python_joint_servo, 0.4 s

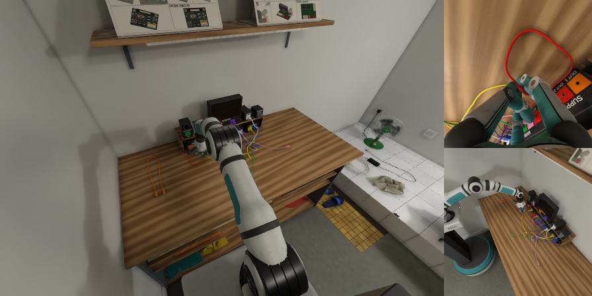R joints 3 63 59 -4 51 25, 787 -57 44, 12 -7 -99, 89 -44 14, 27, tips 0 27 100, 10 -3 148, 12 15 149, -11 14 148, -9 -3 148. Torso joints 683. Base. Camera 20 153 835, 67 -30 -68, -41 -91 0
arm.servo_j([0.058, 1.095, 1.035, -0.077, 0.884, 0.444])
arm.gripper.move(0.027)
arm.move_thumb(0.000, 0.027, 0.100)
arm.move_index(0.010, -0.003, 0.148)
arm.move_middle(0.012, 0.015, 0.149)
arm.move_ring(-0.011, 0.014, 0.148)
arm.move_little(-0.009, -0.003, 0.148)
torso.move(0.683)
base.move(0.000, 0.000, 0.000)

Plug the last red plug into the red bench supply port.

arm.servo_j([0.048, 1.125, 0.999, -0.054, 0.790, 0.173])
arm.gripper.move(0.012)
arm.move_thumb(0.000, 0.028, 0.100)
arm.move_index(0.003, 0.000, 0.145)
arm.move_middle(0.002, 0.010, 0.144)
arm.move_ring(-0.002, 0.009, 0.143)
arm.move_little(-0.003, 0.000, 0.144)
